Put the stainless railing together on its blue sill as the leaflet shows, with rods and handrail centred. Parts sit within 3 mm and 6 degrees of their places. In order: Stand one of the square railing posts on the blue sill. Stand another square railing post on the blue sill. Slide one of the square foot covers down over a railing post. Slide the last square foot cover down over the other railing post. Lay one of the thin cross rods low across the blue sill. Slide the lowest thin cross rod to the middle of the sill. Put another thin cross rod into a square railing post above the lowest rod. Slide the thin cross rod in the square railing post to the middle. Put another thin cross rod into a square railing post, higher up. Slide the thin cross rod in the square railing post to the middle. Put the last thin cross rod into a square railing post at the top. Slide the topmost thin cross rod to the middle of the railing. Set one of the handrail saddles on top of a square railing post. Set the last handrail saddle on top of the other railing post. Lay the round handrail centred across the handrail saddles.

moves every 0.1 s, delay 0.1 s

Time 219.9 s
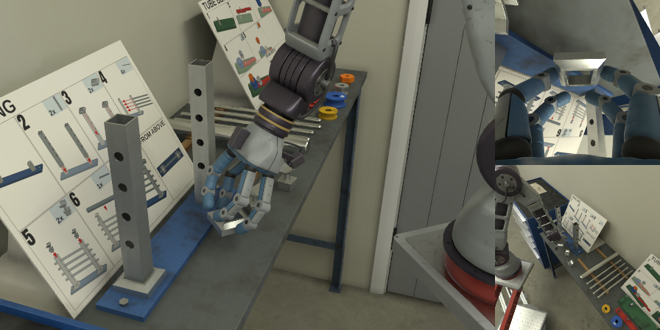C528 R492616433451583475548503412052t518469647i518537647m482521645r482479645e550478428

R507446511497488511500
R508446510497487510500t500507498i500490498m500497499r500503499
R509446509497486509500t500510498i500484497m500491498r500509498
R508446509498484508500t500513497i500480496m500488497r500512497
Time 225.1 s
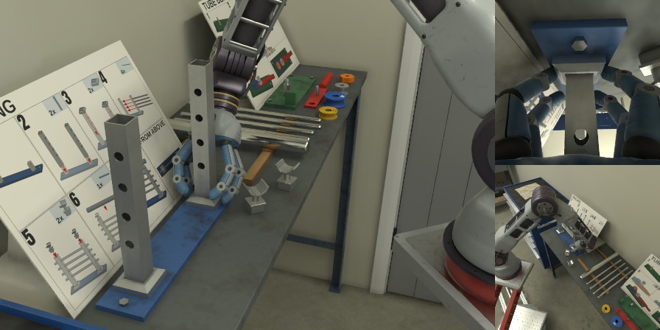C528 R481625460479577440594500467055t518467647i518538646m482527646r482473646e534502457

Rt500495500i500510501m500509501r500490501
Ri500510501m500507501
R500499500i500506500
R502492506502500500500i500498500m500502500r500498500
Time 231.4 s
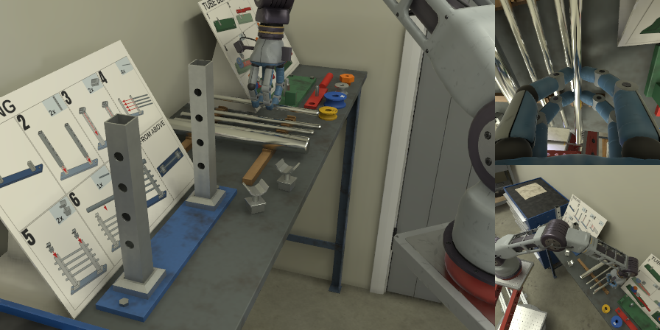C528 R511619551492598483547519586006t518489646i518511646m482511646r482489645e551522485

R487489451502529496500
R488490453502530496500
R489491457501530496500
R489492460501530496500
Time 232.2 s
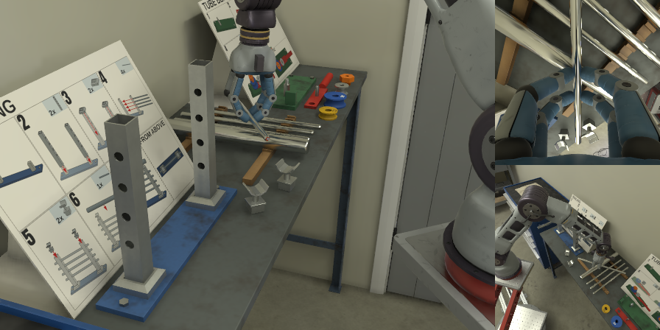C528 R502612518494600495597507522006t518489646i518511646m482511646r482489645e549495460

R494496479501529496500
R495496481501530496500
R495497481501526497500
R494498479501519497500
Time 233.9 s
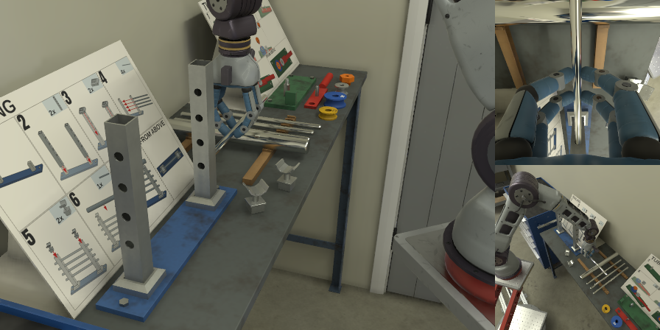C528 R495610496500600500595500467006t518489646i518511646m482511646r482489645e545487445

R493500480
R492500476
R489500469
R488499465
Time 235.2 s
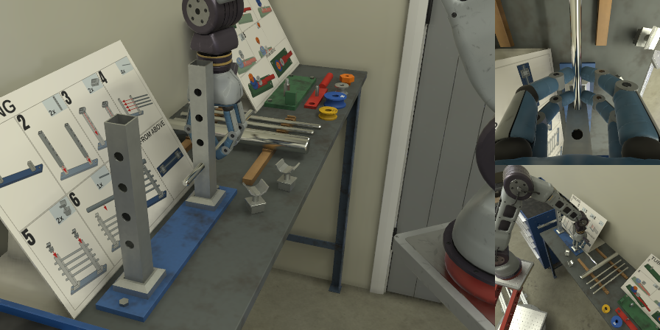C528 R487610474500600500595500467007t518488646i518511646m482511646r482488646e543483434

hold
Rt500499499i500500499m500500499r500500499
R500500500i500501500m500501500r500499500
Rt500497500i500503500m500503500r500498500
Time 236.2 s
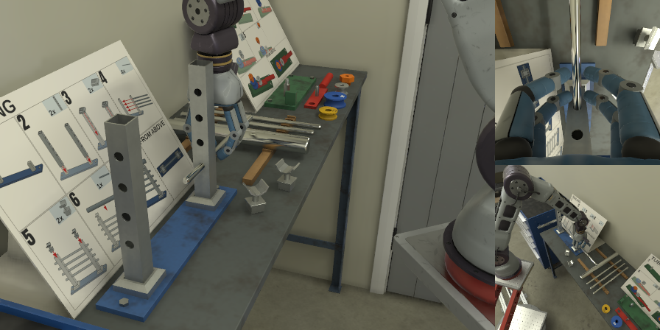C528 R488610475500600500595500467016t518484646i518516646m482516646r482484646e543483434

R512504535r500499500
R514503541498500501500r500499501
R515503544
R515503545
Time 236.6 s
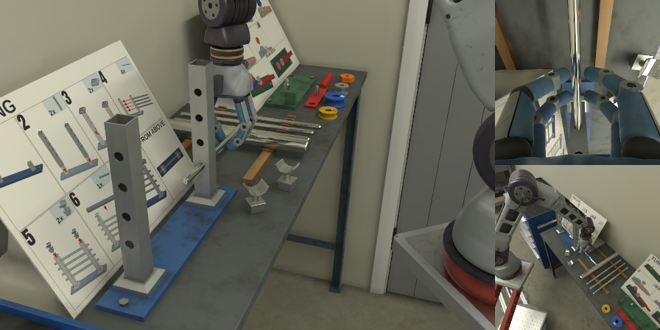C528 R492612488497600494594500467017t518483646i518516646m482516646r482483646e544487443

R515503544
R515503543499500500500
R515504541496500501500
R513504536493500502500
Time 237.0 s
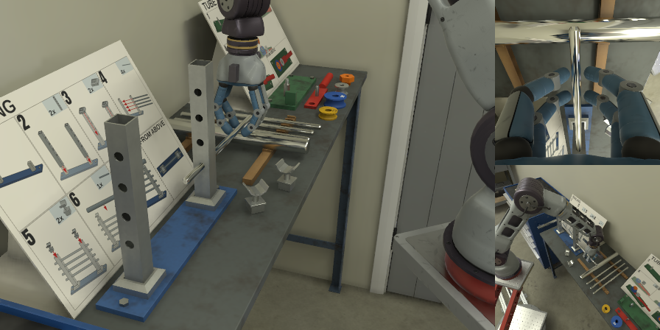C528 R499613506497600493594501467017t518483646i518516646m482516646r482483647e546491453

R510504530491500504500
R507504524490500504500
R507504520491500503500
R505503514493500502500
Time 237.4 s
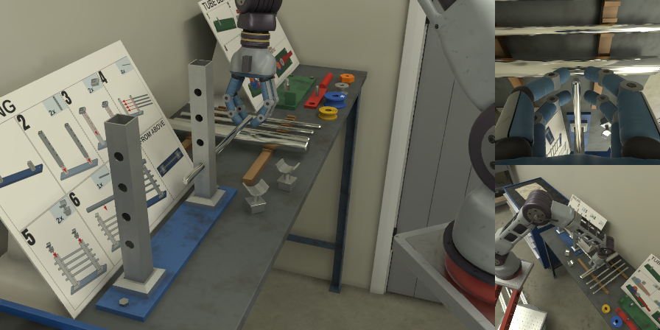C528 R503614518493598481594501467017t518483646i518516646m482516646r482483647e548499465

hold
R500500502
hold
hold
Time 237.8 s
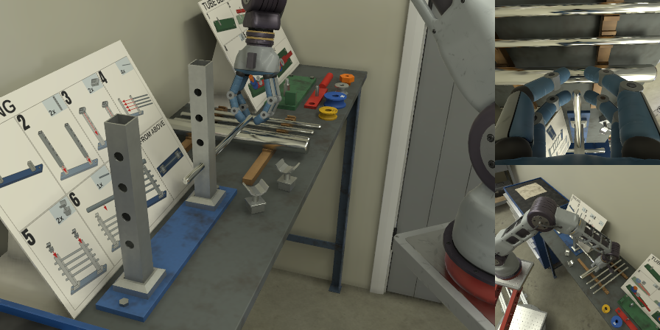C528 R504615522491596475594500467017t518483646i518516646m482516646r482483647e549503470

hold
Rt500502501i500497501m500498501r500504500
Rt500504501i500496501m500496501r500505500
Rt500504500i500495500r500506500
Rt500506500i500494500m500494500r500506500
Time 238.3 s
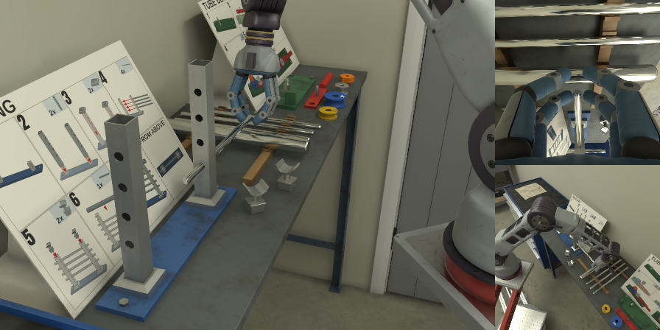C528 R504615522491596475594500467012t518486647i518514647m482514647r482486647e549503470

Rt500506500i500494500m500494500r500506500
Ri500494499m500498499r500501499
Rt500505500i500494500m500499499
Rt500503499i500495498m500492497r500508497
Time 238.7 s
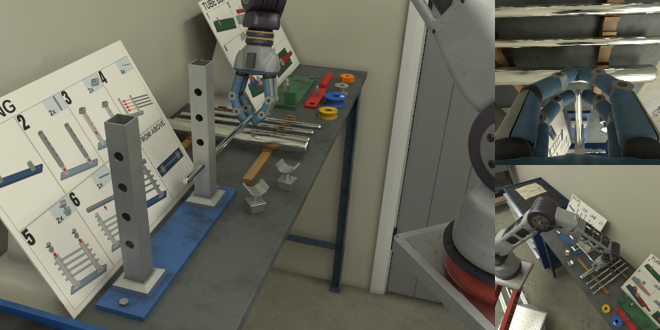C528 R504615522491596475594500467000t518492647i518507647m482513648r482488648e549503470

R499498496501500500500t500507496i500489494m500484494r500516494
R497495491503500499500t500507495i500488493m500483493r500516493
R495492484504500499500t500502498i500497498m500492497r500508497
R494492479503500499500
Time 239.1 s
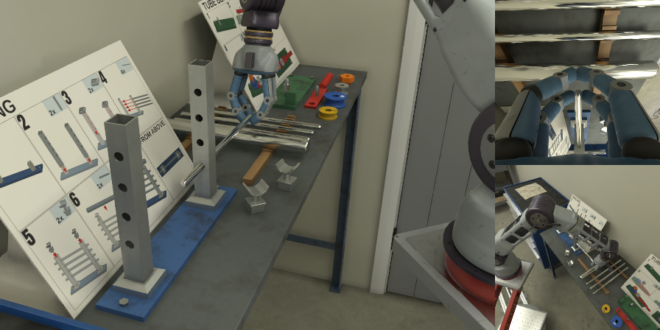C528 R503614519492597478594500466000t518493646i518505646m482511647r482489647e549501468

R492495475502500499500t500501499i500498499
R490498472
R489499470
R489499470
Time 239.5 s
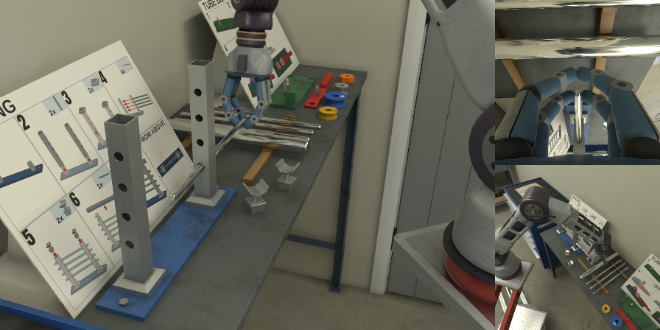C528 R500612509493598480594500466000t518492646i518506646m482512647r482489647e548496460

R489500470
R490500470t500503500i500497499
R490500472
R492499475
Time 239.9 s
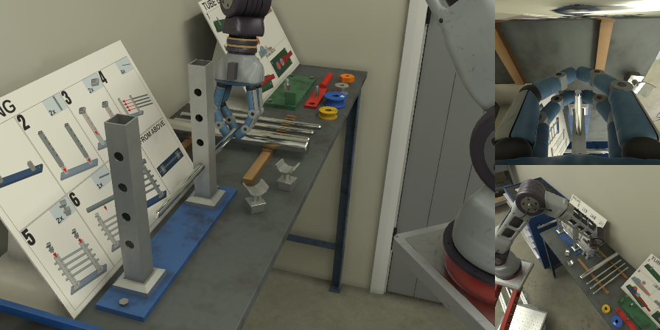C528 R495612497493598480594500467000t518493646i518506646m482512647r482489647e546492454

R494500482
R497500491
R499501497
hold
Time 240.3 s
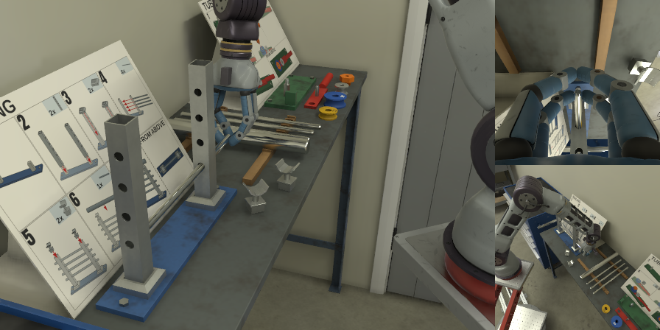C528 R493612491493598480594500467000t518493646i518506646m482512647r482489647e545490450

hold
R500500500
hold
R499500499
R498500496
R497500493
R497500492
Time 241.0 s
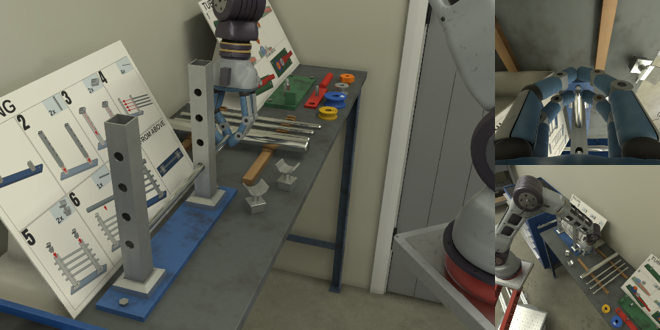C528 R493612489492598480594500467000t518493646i518506646m482512647r482489647e545490449

R496501490
R495500487
R495500485
R495500485
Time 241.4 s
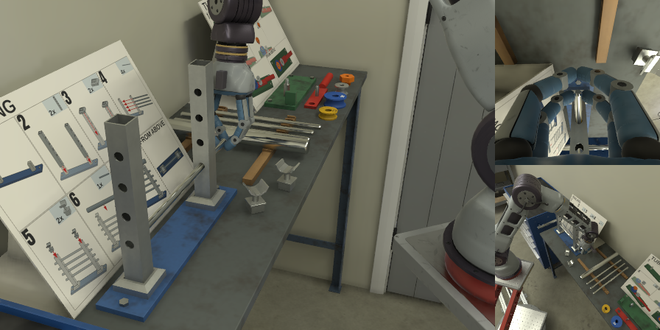C528 R491612485492598480594500467000t518493646i518506646m482512647r482489647e544489447

R494500484
R494500483
R494500483
R494500483
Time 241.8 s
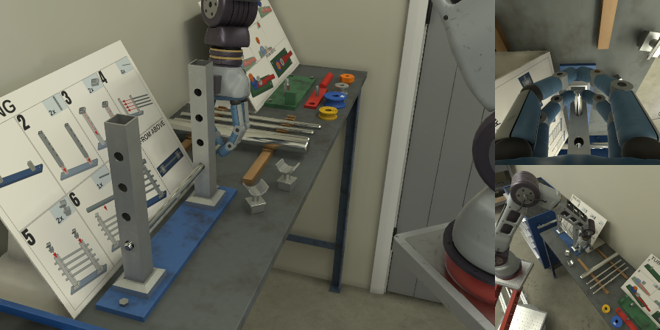C528 R489612478493598480594500467000t518493646i518506646m482512647r482489647e543487444

R495500487
R498500492
hold
R500500500
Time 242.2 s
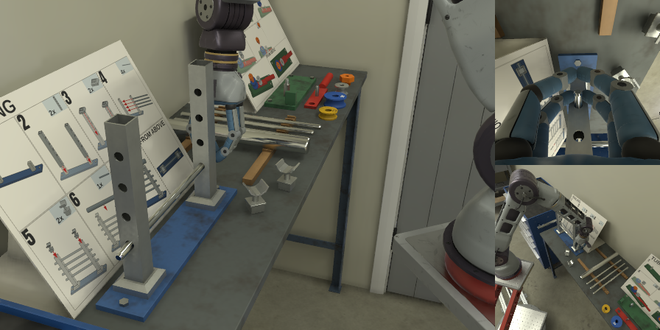C528 R487612474493598480594500467000t518493646i518506646m482512647r482489647e543486441

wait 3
Rt501501499i500498499m500493498r500507498
Rt501497500i500503500m500498499r500502499
Rt500492500i500508500m500503499r500497499
Rt500491500i500510500m500504499r500495499
Rm500504499r500495499
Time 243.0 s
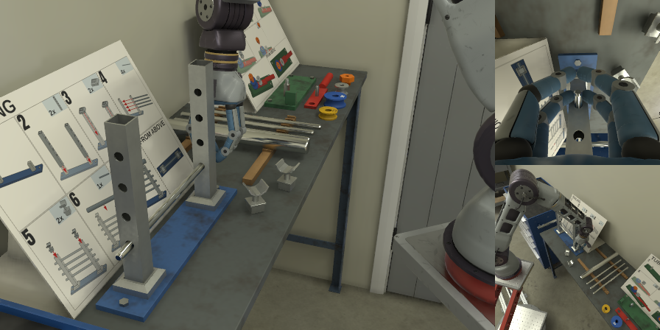C528 R487612474492598480594500467003t519490646i518509646m482513647r482488647e543486441

Rr500496500
Rr500499500
hold
R501497505
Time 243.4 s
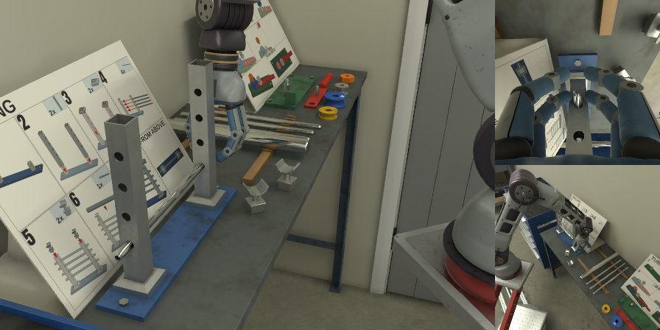C528 R487612474492598480594500467017t519483646i518516646m482517646r482483646e543486441

R504491514500498501500
R504489528501491502500
R502494541502482504500
R501500549502475505500
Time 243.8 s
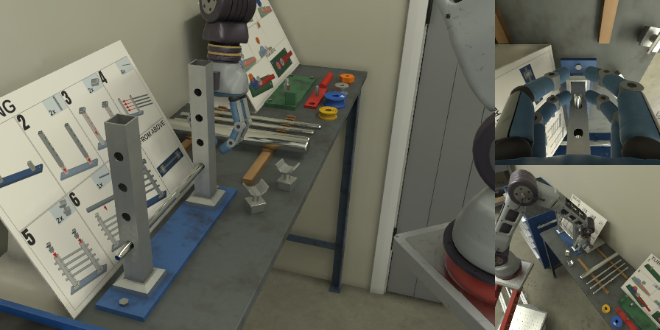C528 R488609480492598480596502471017t519483646i518516646m482517646r482484646e544487443

R502502551502473505500
R502501552502472505500
R503501552502472506500
R504502552502472506500
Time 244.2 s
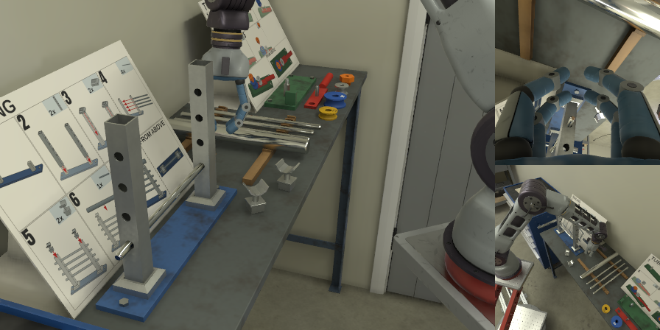C528 R489609500493598480599509508017t519483646i518516646m482517646r482484646e543494454

R505502551503472506500
R505504551503472506500
R506505551503472506500
R506508551502471506500
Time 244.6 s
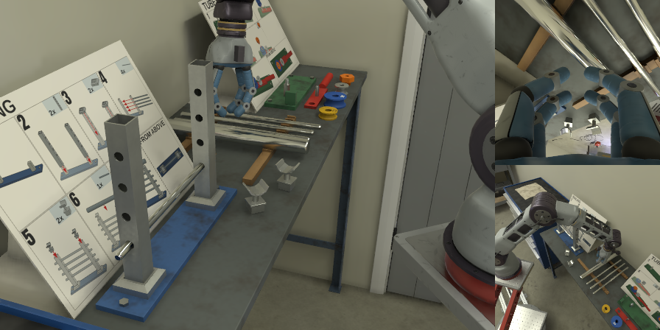C528 R491609521493598480587516547017t519483646i518516646m482517646r482484646e543504466

R506509550502471506500
R505513548503472506500
R504515546503473506500
R503516541502476505500
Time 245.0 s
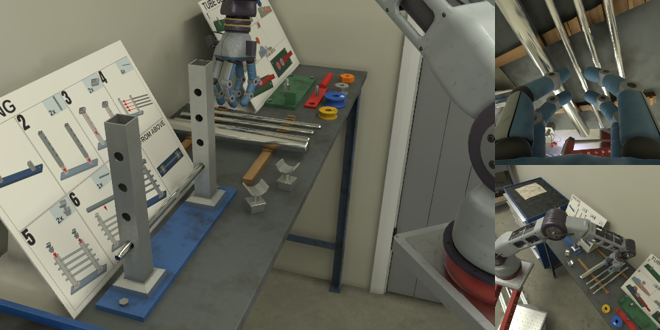C528 R493613542493598480560520578017t519483646i518516646m482517646r482484646e542519479

R502514532502481504500
R501510520502487503500
R501504510501494501500
hold
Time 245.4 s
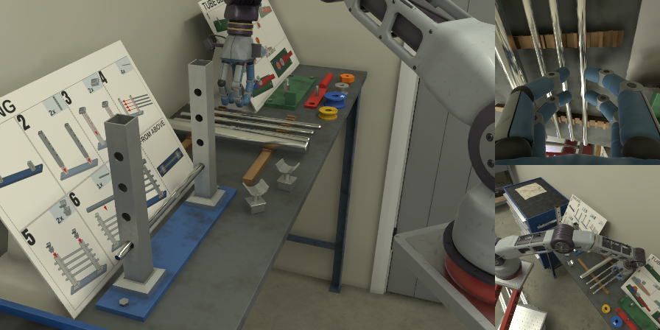C528 R495618556493598480535521591017t519483646i518516646m482517646r482484646e542535487

R499500500500500500500
hold
hold
hold
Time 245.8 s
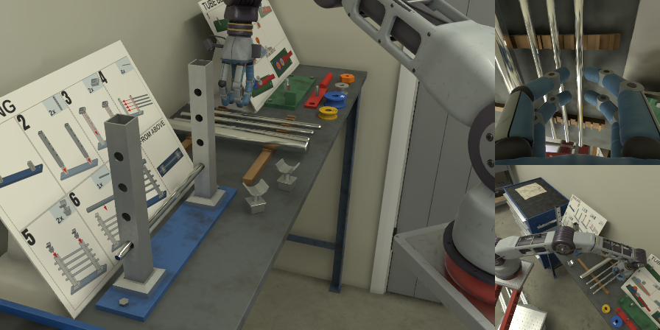C528 R494619557493598480533521592017t519483646i518516646m482517646r482484646e542537488

R500506500
R500513500
R500517499
R499515498
R499512498
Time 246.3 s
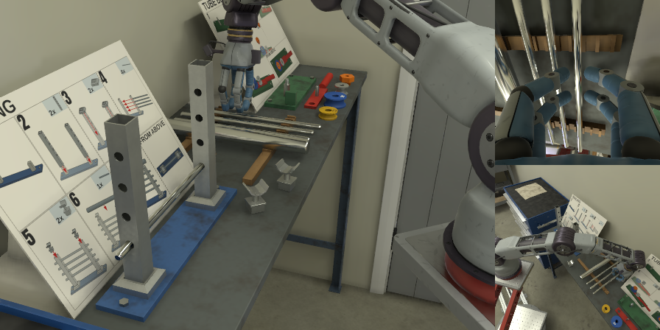C528 R494623556493598480533521592017t519483646i518516646m482517646r482484646e541539488

R499509498
R500505500
hold
hold
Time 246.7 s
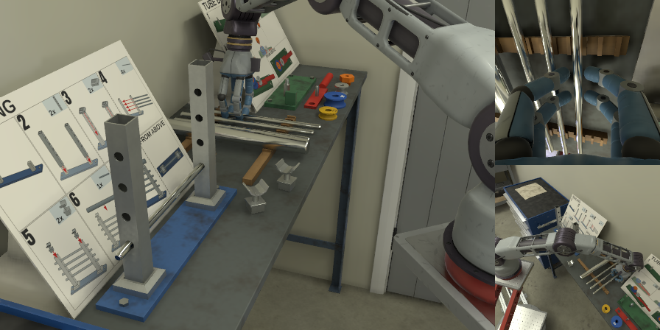C528 R494627556493598480533521592017t519483646i518516646m482517646r482484646e541540489

hold
Rt500501500m500499500
Rt500504500i500496500m500495500r500504500
hold
Rt500504500m500495500
Rt500504500i500496500m500495500r500504500
